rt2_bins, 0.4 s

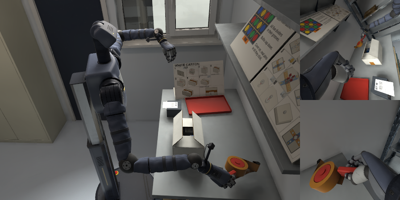R 585 -518 136, 61 33 -72, 48 -88 0, 16, tips 15 32 124, 24 62 125, 3 62 125, -13 63 121, -27 59 109. L 468 261 425, 11 -28 -95, -34 89 -30, 0, tips 13 -40 123, 22 -48 125, 4 -49 125, -13 -51 121, -27 -53 109. Base. Camera 160 -1135 1095, 9 82 -57, 98 -16 -8

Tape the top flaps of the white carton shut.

0 128 128 155 128 128 128 253 128 129 127 128 128 128 128 128 128 128 128 128 127 127 128 128 128 128 128 128 128 255 128 128 128 128 128 128 128 128 128 128 128 128 128 128 128 128 128 128
